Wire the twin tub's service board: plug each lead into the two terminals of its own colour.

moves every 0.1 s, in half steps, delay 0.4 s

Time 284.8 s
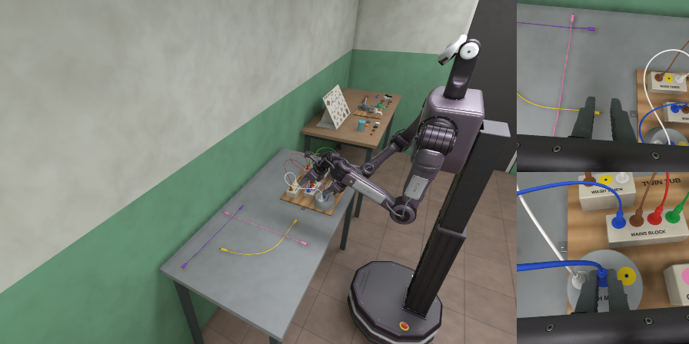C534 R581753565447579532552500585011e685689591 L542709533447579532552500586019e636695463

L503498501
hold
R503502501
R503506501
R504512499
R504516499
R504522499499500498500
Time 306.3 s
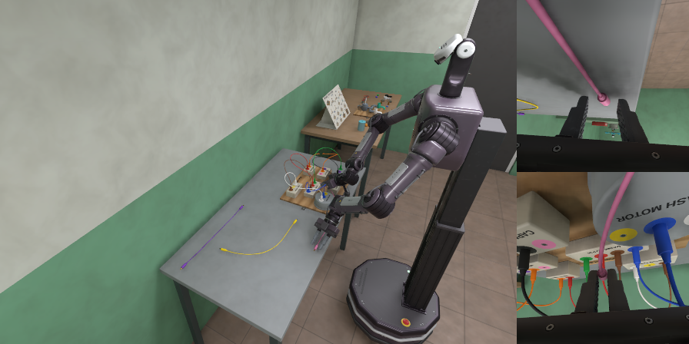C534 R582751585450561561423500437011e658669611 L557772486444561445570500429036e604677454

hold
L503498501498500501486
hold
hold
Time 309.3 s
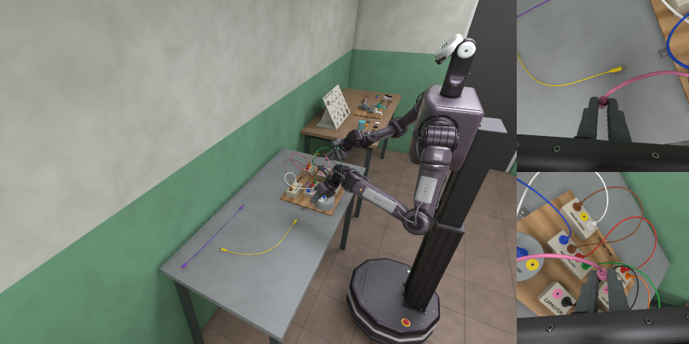C534 R585708589447576537476444580011e687680616 L555726521448584516569530565011e639690442

R511500528468534526500 L499466528525484505500
R511498530474528523500 L501476520518488504500
R511500530480524518500 L502486512510494502500
R511500530484518513500 L501492506503498501500
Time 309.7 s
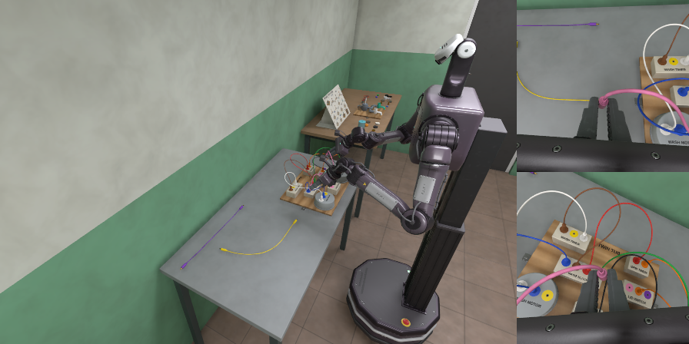C534 R587708595440573532518473595011e699686610 L555713532438573529551509586011e637689441

R510498531489512508500
R511498528494506506500 L502500499500500500500
R510498522
R508500516
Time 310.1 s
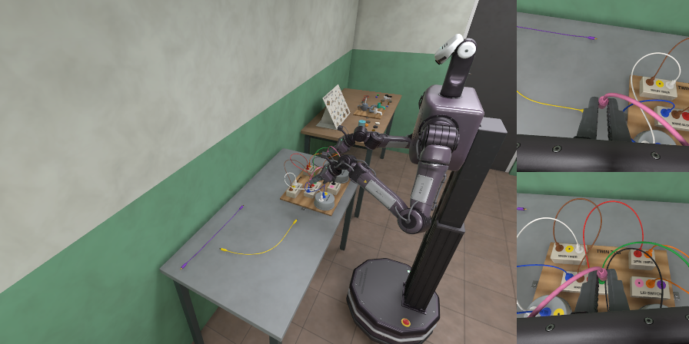C534 R589708603435569532541497591011e710694592 L554709536435569532544500590011e634688441

R506500511
R503498505
R504498503
R503498501
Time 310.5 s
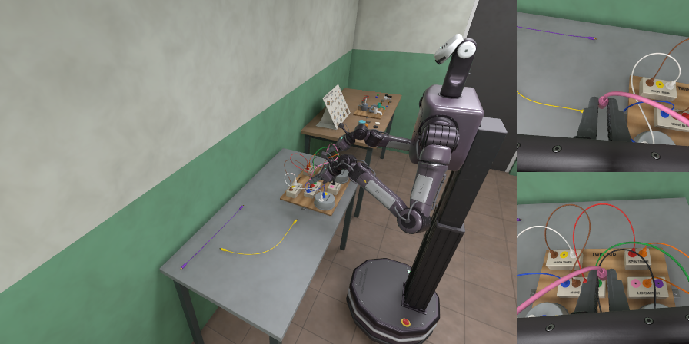C534 R591708608434568532544500590011e713695586 L554709536435569532544500590011e634688441

hold
hold
hold
hold
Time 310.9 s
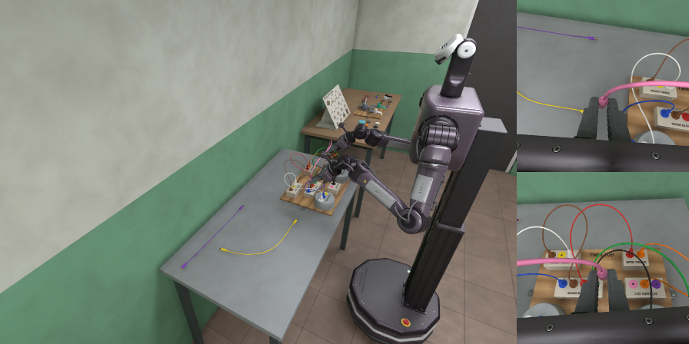C534 R591708609434568532544500590011e713695584 L554709536435569532544500590011e634688441

hold
L502498499
hold
hold
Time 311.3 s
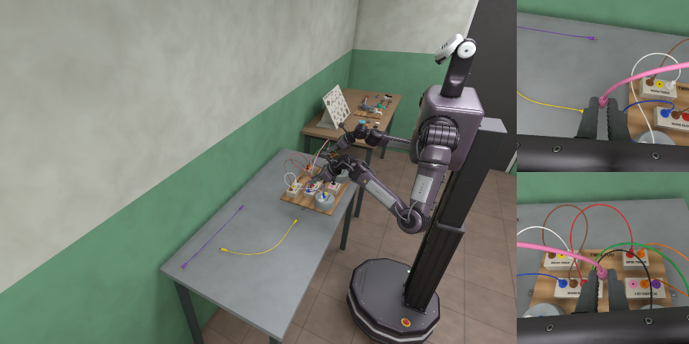C534 R591708609434568532544500590011e713695584 L554709536435569532544500590011e634688441

hold
hold
hold
hold
hold
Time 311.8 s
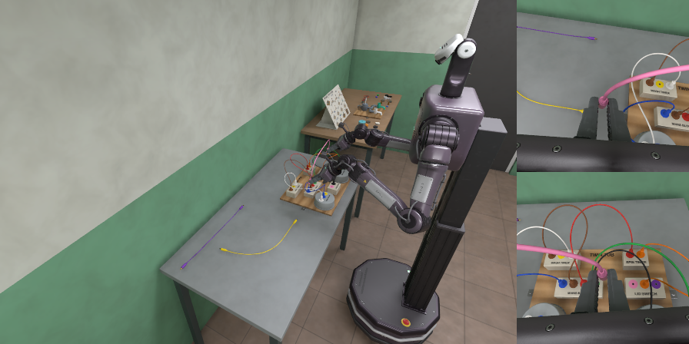C534 R591708609434568532544500590011e713695584 L554709536435569532544500590011e634688441

R508498519499502498500 L507498517
R514498540498504496500 L513498541499502498500
R522502558497504495500 L522496575497504495500
R525512573496504493500 L530494604495504491500
R517538570494506489500 L535494622495506491500
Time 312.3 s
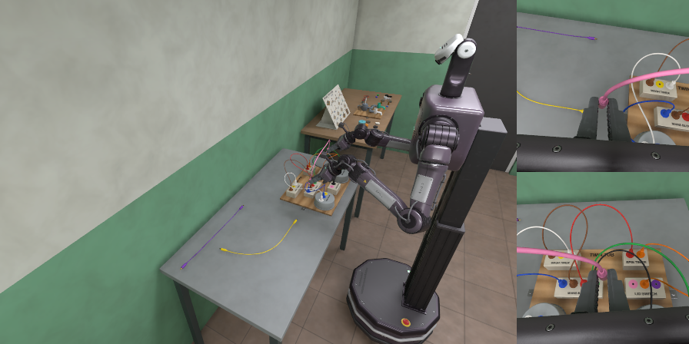C534 R591708611435569532544500590011e713695583 L555709537435569532544500590011e633688441

R501564558494508489500 L539494629495506491500
R486586542495508491500 L539494629494506489500
R479604525495506491500 L538492623497508490500
R482610512497504495500 L534492598498506492500
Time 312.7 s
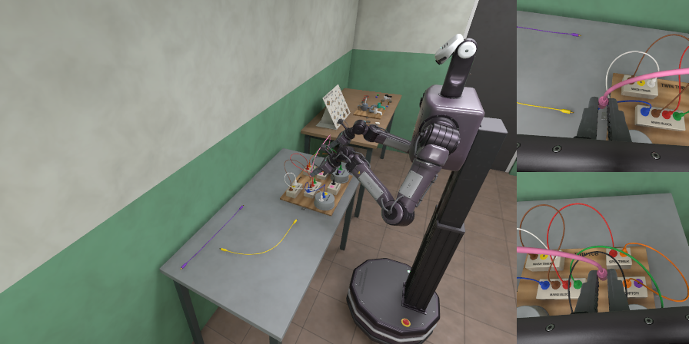C534 R595712625440574532547500588011e708697572 L560708558440573532547500588011e620688457

R488610504498504496500 L524494566497504495500
R496600497 L512496532
R500586496
R502558495 L501498497
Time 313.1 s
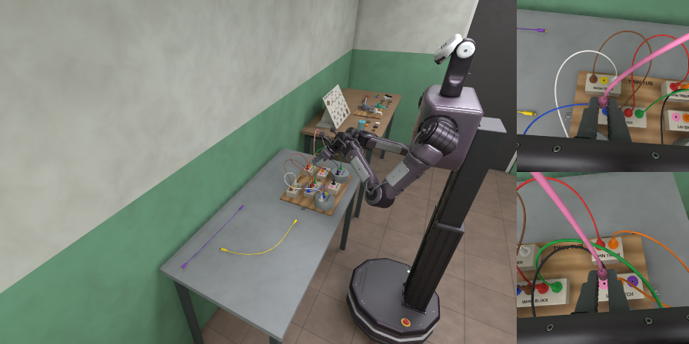C534 R591731632446578532551500586011e703697574 L567707582446578532550500586011e615687476

R503528496
R502510499 L501498497
hold
hold
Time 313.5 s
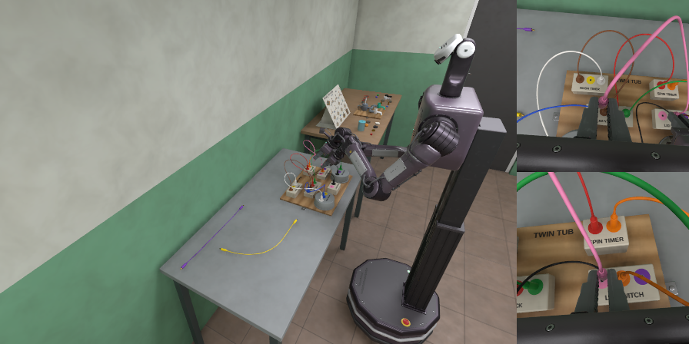C534 R590754632448579532552500585011e700697575 L569707589447579532552500586011e615686485

hold
hold
hold
R501496497
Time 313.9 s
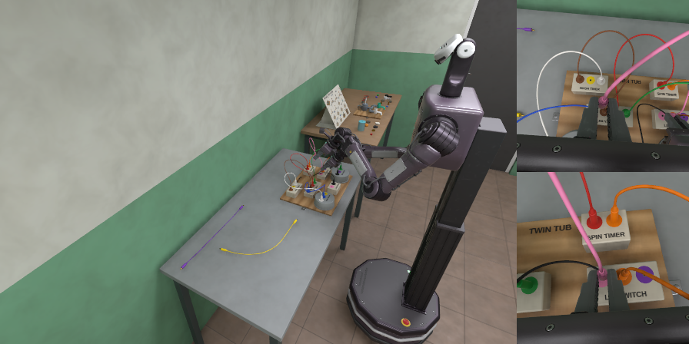C534 R590755632448579532552500585011e700697575 L569707589447579532552500586011e615686485

R500496496 L500498496
R500498496
hold
hold
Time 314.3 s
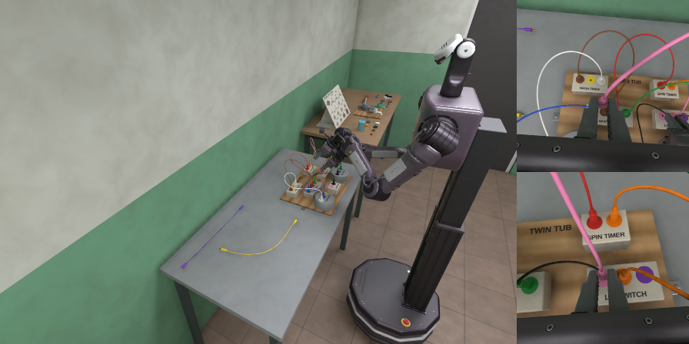C534 R590755632448579532552500585011e700697575 L569707589447579532551500586011e615686485

hold
R501500497
R499504498500498500500
R498508496
R498510496
R500512496
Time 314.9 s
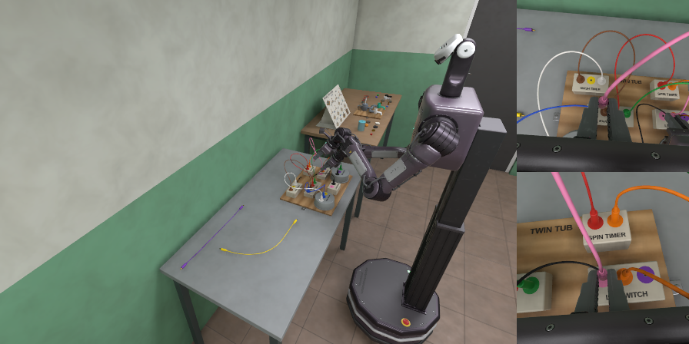C534 R590755632448579532552500585011e700697575 L569707589447579532551500586011e615686485

R501512497
R501508497
R501506497
hold
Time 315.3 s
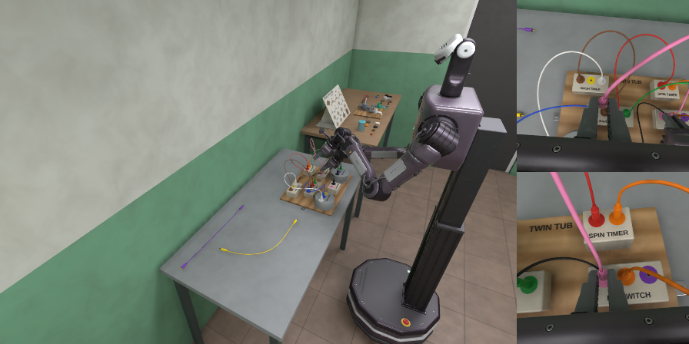C534 R590758632448579532552500586011e699697576 L569707589447579532551500586011e615686485

hold
hold
R501508497
R503512496
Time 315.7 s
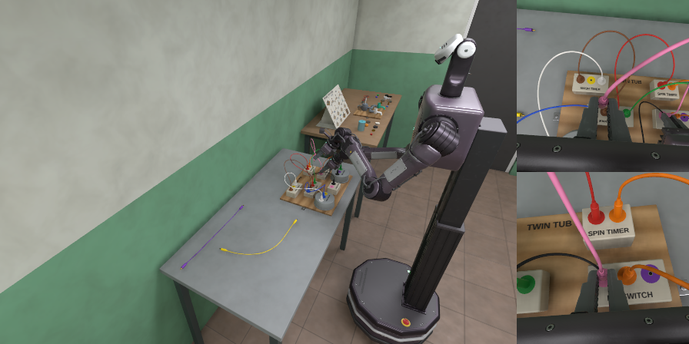C534 R590759632447579532552500586011e699697576 L569706589447579532551500586011e615686485

R503518496
R503524496
R503526496498500496500
R503530496
hold
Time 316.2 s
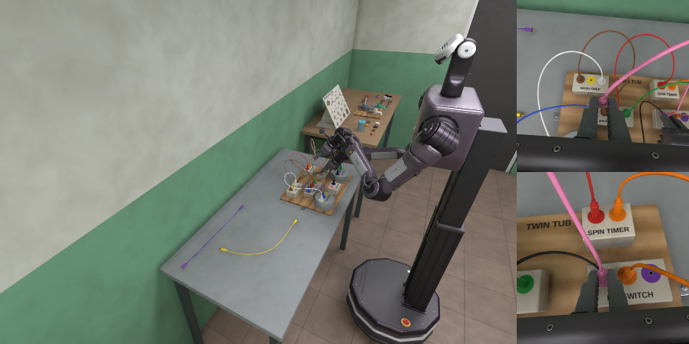C534 R590760632447578532552500586011e699697576 L569707588447579532551500586011e615686485

hold
R504520495
R503514496
R503506496496498497500
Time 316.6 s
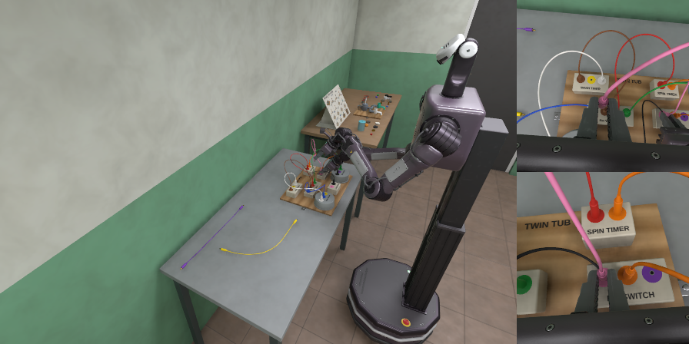C534 R590761632446578533552500585011e698697576 L569706588447579532551500586011e615686486

R503500496
hold
R501500497500500500500
hold
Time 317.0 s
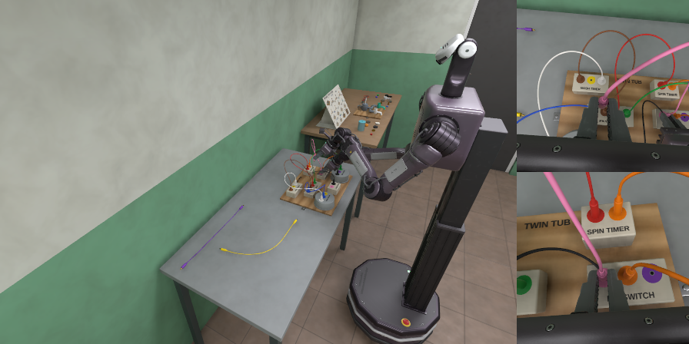C534 R589761632447578532552500586011e698697576 L569707589447579532551500586011e615686486

hold
hold
R501496497
R501490497
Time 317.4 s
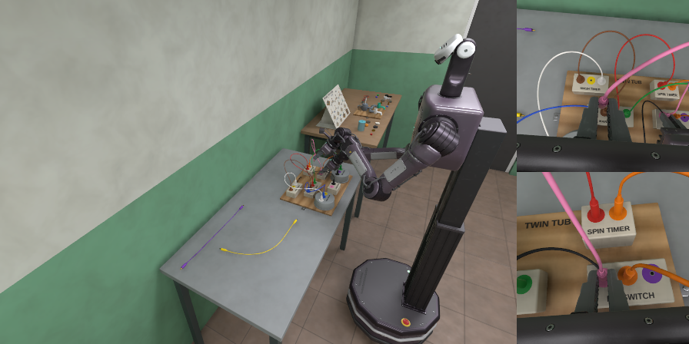C534 R589761632447579532551500586011e698697576 L569707589447579532551500586011e615686485

R501482497
R503474496
R502466495
R501460493
R502470483
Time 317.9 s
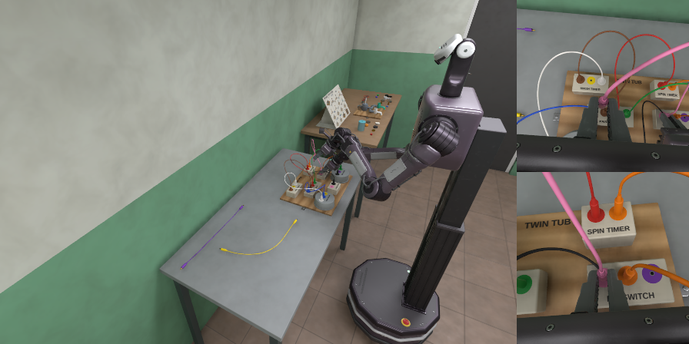C534 R589761632447579532551500586011e699697576 L568707589447579532551500586011e615686485

R508496473
R505500470
R505500470
R507500474
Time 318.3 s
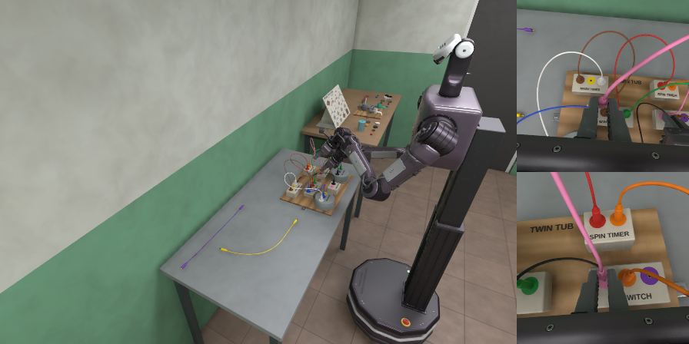C534 R589756631447579532551500586011e700697575 L569706589447579532551500586011e615686485

R508498480 L503498496
R502496487
hold
hold
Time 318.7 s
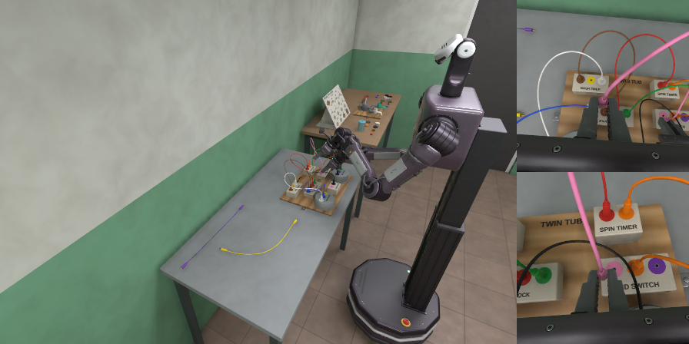C534 R591755625447579532551500586011e703697573 L569707589447579532551500586011e615686485

hold
hold
hold
hold
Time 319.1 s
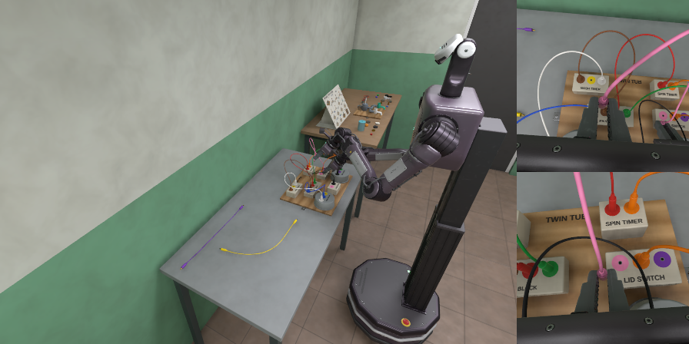C534 R591755623447579532551500586011e703697572 L569707588447579532551500586011e615686485

R501498506
R498498517
R494500528
R495500532
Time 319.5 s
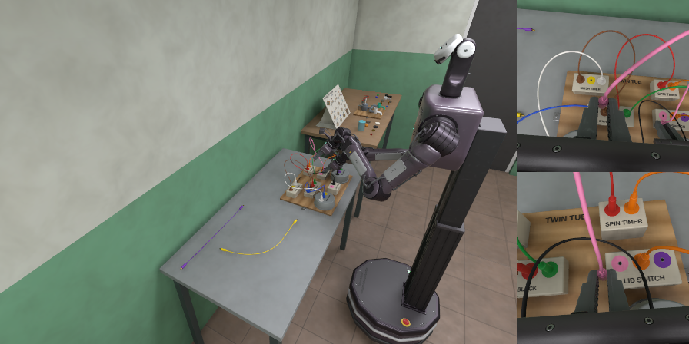C534 R591755623447579532551500586011e703697572 L569707589447579532551500586011e615686485

R495500530
R497498520
R500498509
hold
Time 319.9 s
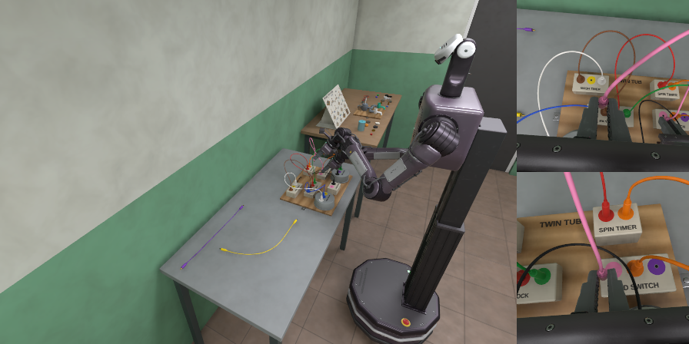C534 R590755628447579532552500586011e702697574 L569707589447579532551500586011e615686485

R501496497
hold
hold
R502502499
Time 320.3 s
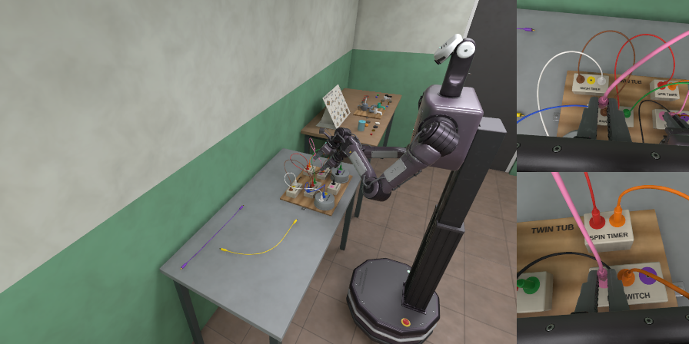C534 R590756632447579532551500586011e700697576 L569707589447579532551500586011e615686485

R502506499
R501512497
R503514496
R503512496
R501508497
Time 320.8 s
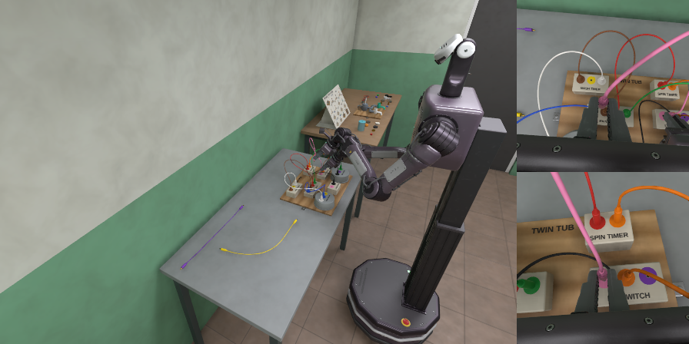C534 R590756632447579532551500586011e700697576 L569707589447579532551500586011e615686485

hold
hold
hold
R501508497
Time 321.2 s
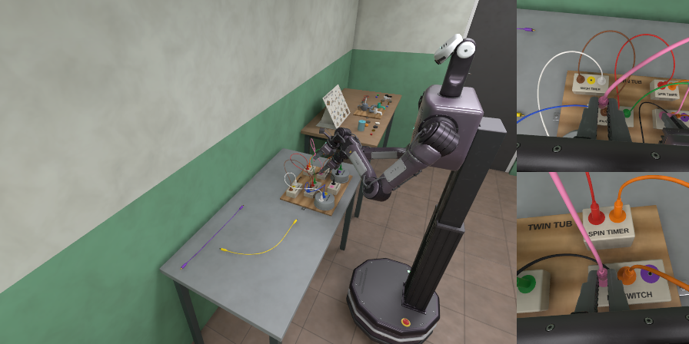C534 R590759632447579532551500586011e699697576 L569707589447579532551500586011e615686485

R501512497
R503518496499500498500
R503524496
R503526496498500496500
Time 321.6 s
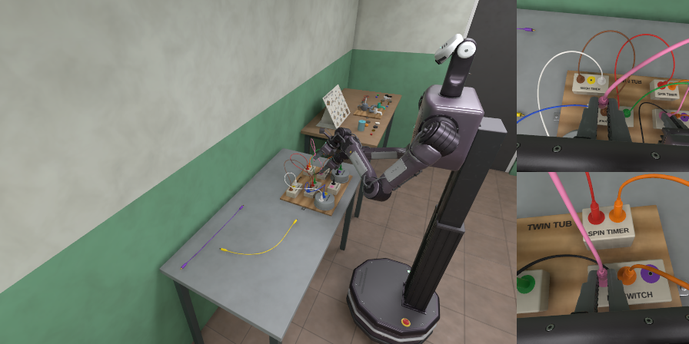C534 R590759632447578532552500586011e699697576 L569707589447579532551500586011e615686485

R503528496497500495500
R503528496
hold
R503514496
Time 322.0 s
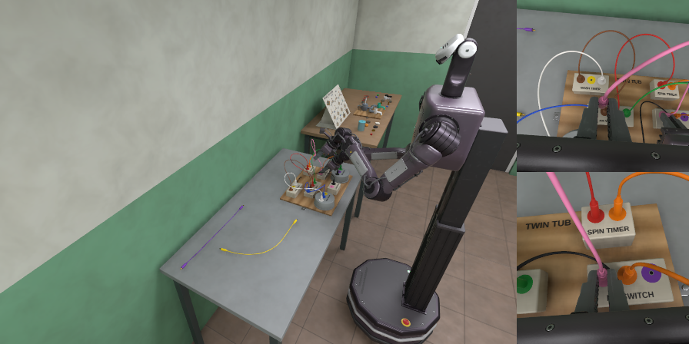C534 R590760632446578533552500586011e699697576 L569706588447579532551500586011e615686485

R503508496
R501500497497500499500
R501496497
R501494497
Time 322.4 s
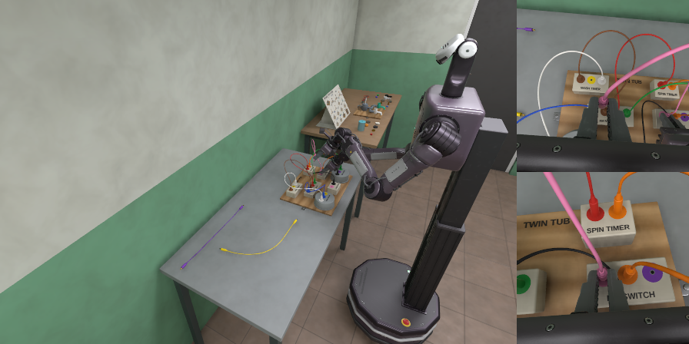C534 R590761632447578533552500585011e698697576 L569707588447579532551500586011e615686486

hold
hold
R501494497501500502510
R501494497501500502508
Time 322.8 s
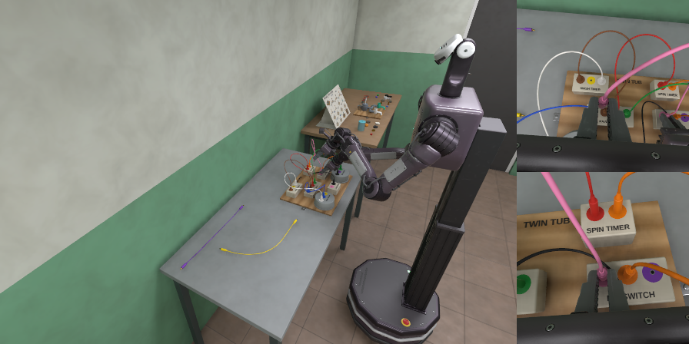C534 R590761632448579532552500585011e698697576 L569707589447579532551500586011e615686485

hold
hold
hold
hold
R506492494
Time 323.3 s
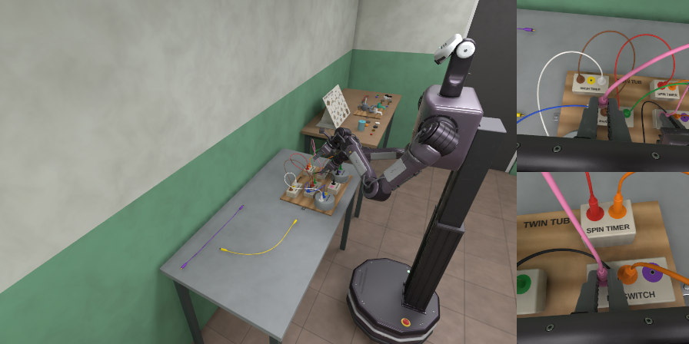C534 R589761632447579532552500585014e698697576 L569707589447579532551500586011e615686485

R515478490
R524454485 L519498492
R531424481 L549498485
R526396481501500502500 L581498477
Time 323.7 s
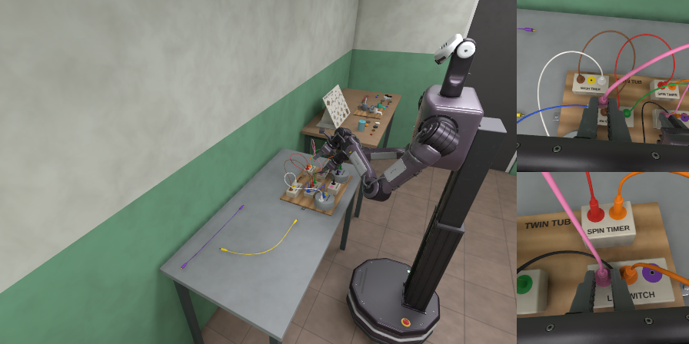C534 R590760631447579532552500585019e699697576 L569707589447579532551500586011e615686485

R516378487504500503500 L609500471
R506370494506500506500 L615518473
R500368500507500512500 L596544485
R505382509508500514500 L560570507
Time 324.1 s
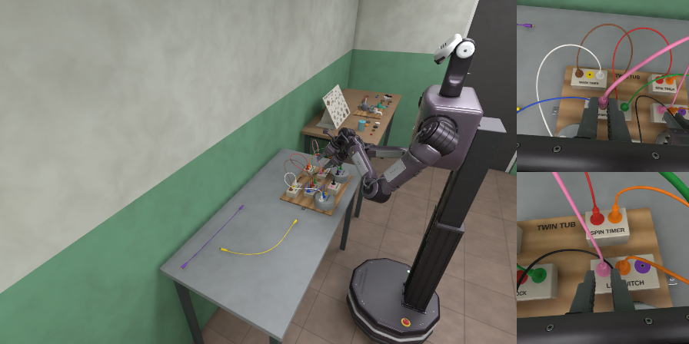C534 R595748629447579532552500585019e705697573 L576707587447579532551500586011e615686483

R512406523509500513500 L519594528
R521438539507500510500 L497606533
R531468554503500505500 L493610526
R533490553 L497606515e532516513
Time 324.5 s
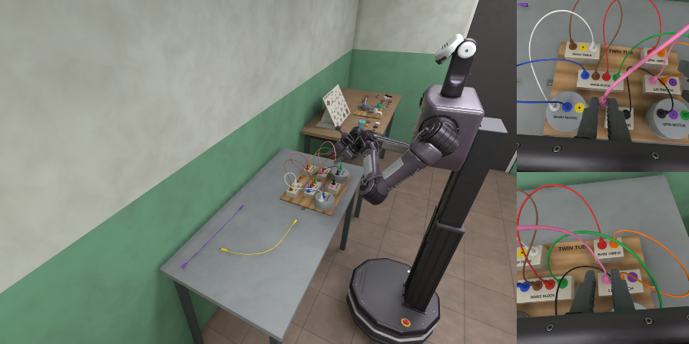C534 R596717628441572536552500585019e710696573 L598716583447579532551500586011e609682480

R528498540 L500600504e526512511
R519500524 L503578501e524510510
R510498510 L506550503e518506513
L506524506
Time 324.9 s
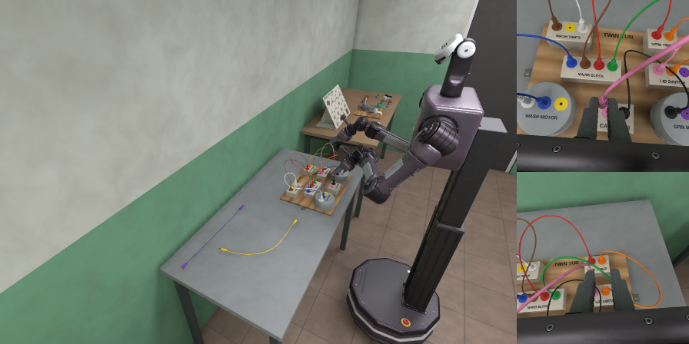C534 R602708639438569538552500586019e705697566 L598740590447579531551500586011e616686484

L505508504
L504500503
L503496501
hold
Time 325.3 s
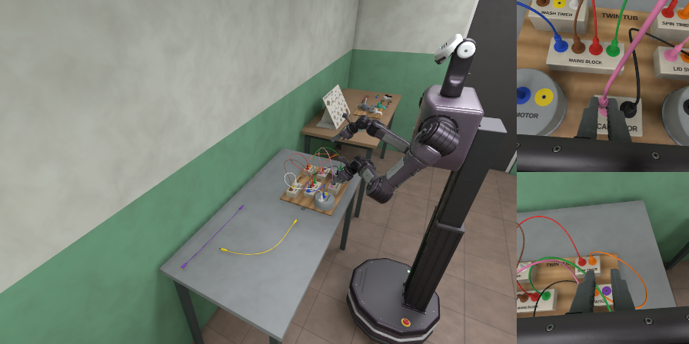C534 R605708643438568538552500586019e703696563 L598752591447579532551500586011e620688487

hold
hold
R501498497
hold
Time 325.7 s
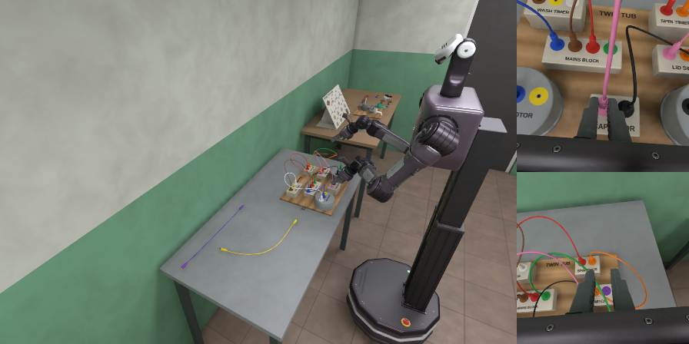C534 R605709643438569538552500585019e703696563 L599752592447579532552500586011e620688487

hold
hold
hold
hold
